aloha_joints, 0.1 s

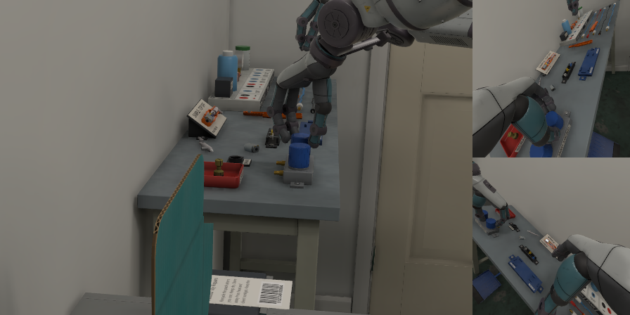R joints 112 69 -45 134 -105 98 -123, 593 -278 201, 0 0 -100, 100 0 0, 119, tips 21 -14 152, 30 130 154, 6 130 155. L joints 165 31 -137 105 127 -26 -10, 751 34 71, -1 1 -100, -54 84 1, 39, tips 21 -28 153, 34 -87 154, 9 -88 155. Torso joints 283. Base. Camera 1140 1418 418, -18 -95 -27, -98 18 3
[2.883, 0.543, -2.388, 1.833, 2.211, -0.453, -0.177, 0.32, 0.021, -0.028, 0.153, 0.034, -0.087, 0.154, 0.009, -0.088, 0.155, 1.955, 1.198, -0.785, 2.331, -1.827, 1.718, -2.149, 1.00, 0.021, -0.014, 0.152, 0.030, 0.130, 0.154, 0.006, 0.130, 0.155, 0.283, 0.000, 0.000, 0.000]

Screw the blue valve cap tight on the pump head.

[2.965, 0.480, -2.493, 1.892, 2.004, -0.347, 0.219, 0.33, 0.021, -0.028, 0.153, 0.034, -0.087, 0.154, 0.009, -0.087, 0.154, 1.955, 1.192, -0.788, 2.331, -1.832, 1.722, -2.146, 1.00, 0.021, -0.014, 0.152, 0.030, 0.130, 0.154, 0.006, 0.130, 0.155, 0.284, 0.000, 0.000, 0.000]
